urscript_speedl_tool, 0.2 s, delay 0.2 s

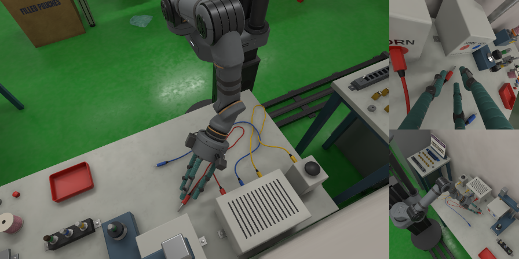R -52 764 233, -43 66 -61, -38 -75 -54, 42. Base. Camera 815, -3 86 52, 100 4 0

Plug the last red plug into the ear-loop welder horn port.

speedl(in_tool([0.001, -0.024, 0.022, 0.00, 0.00, 0.00]), a=5)
rq_move(198)
set_base([0.000, 0.000, 0.00])
